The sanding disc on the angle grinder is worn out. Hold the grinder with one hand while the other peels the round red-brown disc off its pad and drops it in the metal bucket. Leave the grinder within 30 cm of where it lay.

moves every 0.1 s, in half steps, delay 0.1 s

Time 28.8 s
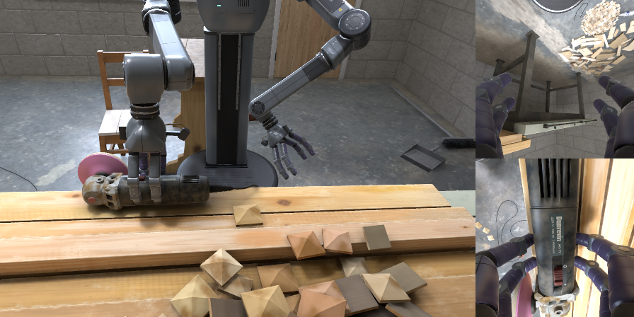C535 R453622401498599484506484401058t522461675i522539675m478540675r478461676e447544520 L569681511560567457558500581140t523580676i522420676m478421676r478580676e607564548

Rt500507499i500490498m500490498r500510498
Rt500499500i500501500m500501500r500499500
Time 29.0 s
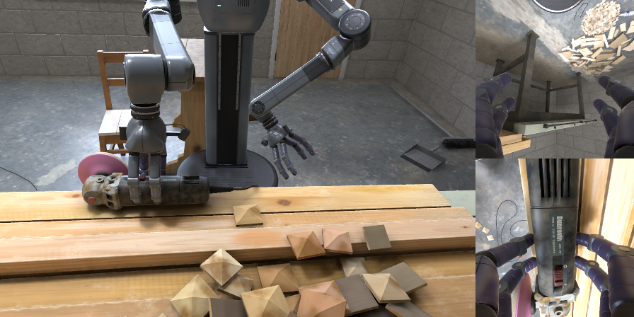C535 R453623401498599483506484402059t522461675i522539675m478540676r478461676e447544520 L569681511560567457558500581140t523580676i522420676m478421676r478580676e607564548

R499504498500500500500t500498500i500502500m500502500r500498500
Rt500497500i500502500m500502500r500497500
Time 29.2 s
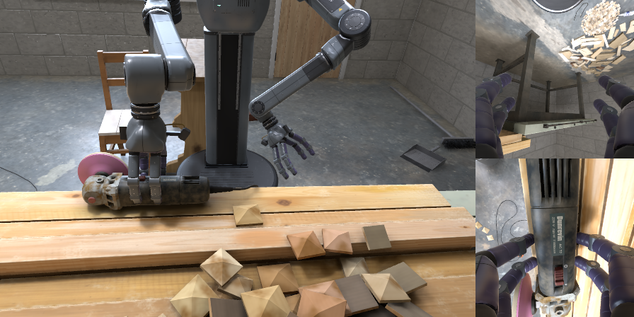C535 R453623401498599483506484402062t522460675i522541676m478542676r478460676e447544520 L569681511560567457558500581140t523580676i522420676m478421676r478580676e607564548

Rt500496500i500502500m500502500r500496500
R500500500t500487500i500512500m500511500r500486500
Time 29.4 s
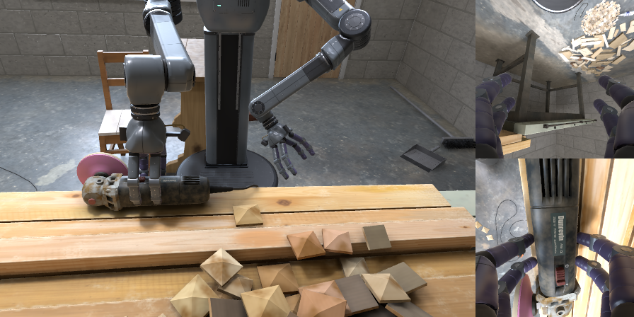C535 R453623401498599483507483402065t522458675i522543676m478544676r478459676e448544520 L569681511560567457558500581140t523580676i522420676m478421676r478580676e607564548

Rt500486501i500513500m500513500r500486500
Rt500490501m500510500
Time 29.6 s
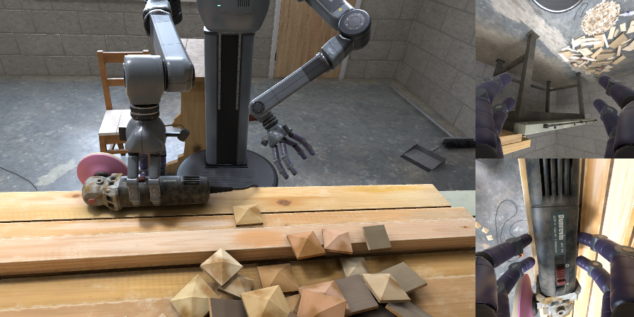C535 R453623401498599483506483402078t522451675i522548676m478549676r478452676e448544520 L569681511560567457558500581140t523580676i522420676m478421676r478580676e607564548

hold
Rm500501500
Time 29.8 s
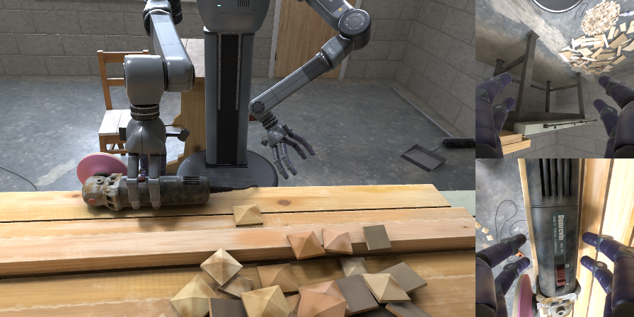C535 R453623401498599483506483402091t522445676i522555676m478555676r478445676e448544520 L569681511560567457558500581140t523580676i522420676m478421676r478580676e607564548

R500498500
R500500500t500496500i500504500m500504500r500496500e487498501
R501504504e446504501
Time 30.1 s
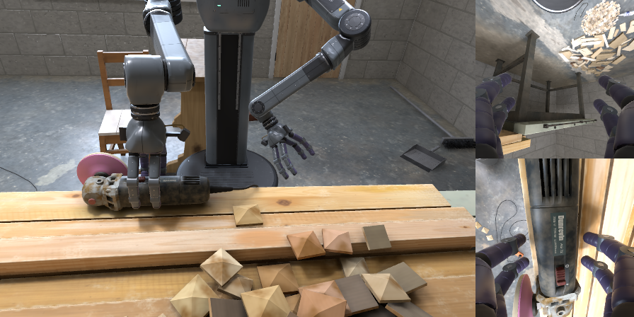C535 R453623401498599483506483402092t522445676i522555676m478556676r478445676e448544520 L569681511560567457558500581140t523580676i522420676m478421676r478580676e607564548

R498492506496500499500e403514503
R497478503490500497500e400514507
